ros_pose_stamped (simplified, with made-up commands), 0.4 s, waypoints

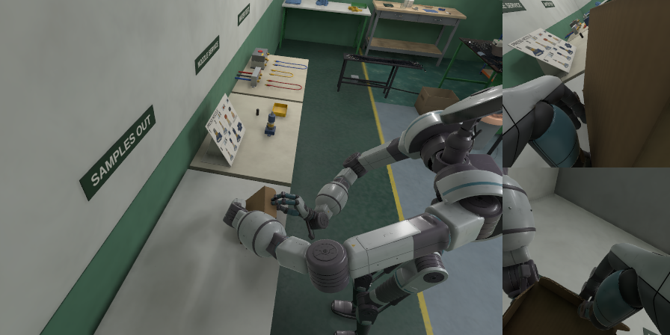R 621 8 180, 99 12 1, -1 0 100, 0, tips 21 49 152, 29 67 154, 6 67 153. L 779 22 48, 4 -17 -99, -23 96 -17, 50, tips 19 -23 153, 29 -93 155, 6 -93 154. Base. Camera 603 927 1166, 11 -75 -65, -98 -19 6
right_pose: {position: {x: 0.6211, y: 0.0083, z: 0.1805}, orientation: {x: 0.465, y: 0.528, z: 0.532, w: 0.472}}
right_gripper: {position: 0.0000}
right_thumb: {thumb_x: 0.0212, thumb_y: 0.0490, thumb_z: 0.1523}
right_index: {index_x: 0.0289, index_y: 0.0667, index_z: 0.1541}
right_middle: {middle_x: 0.0063, middle_y: 0.0672, middle_z: 0.1530}
left_pose: {position: {x: 0.7795, y: 0.0220, z: 0.0482}, orientation: {x: -0.119, y: 0.989, z: -0.086, w: 0.010}}
left_gripper: {position: 0.0497}
left_thumb: {thumb_x: 0.0194, thumb_y: -0.0229, thumb_z: 0.1529}
left_index: {index_x: 0.0294, index_y: -0.0929, index_z: 0.1547}
left_middle: {middle_x: 0.0060, middle_y: -0.0930, middle_z: 0.1543}
base: {forward: 0.0000, left: 0.0000, turn_left: 0.000}

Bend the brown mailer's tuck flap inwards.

right_pose: {position: {x: 0.6266, y: 0.0091, z: 0.1599}, orientation: {x: 0.468, y: 0.531, z: 0.528, w: 0.470}}
right_thumb: {thumb_x: 0.0212, thumb_y: 0.0500, thumb_z: 0.1513}
right_index: {index_x: 0.0299, index_y: 0.0677, index_z: 0.1540}
right_middle: {middle_x: 0.0063, middle_y: 0.0682, middle_z: 0.1530}
left_pose: {position: {x: 0.7785, y: 0.0214, z: 0.0478}, orientation: {x: -0.120, y: 0.989, z: -0.085, w: 0.011}}
left_gripper: {position: 0.0502}
left_thumb: {thumb_x: 0.0247, thumb_y: -0.0222, thumb_z: 0.1538}
left_index: {index_x: 0.0304, index_y: -0.0940, index_z: 0.1547}
left_middle: {middle_x: 0.0058, middle_y: -0.0926, middle_z: 0.1543}
base: {forward: 0.0000, left: -0.0001, turn_left: 0.000}
